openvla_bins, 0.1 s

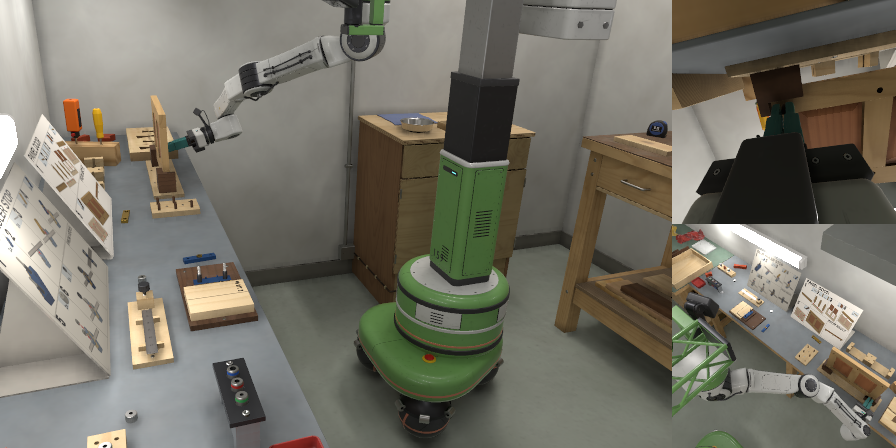R -587 -272 2048, -91 34 -23, 35 36 -86, 7. Base. Camera 622, 4 -92 -38

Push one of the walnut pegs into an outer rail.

125 128 127 128 128 128 1 128 128 128
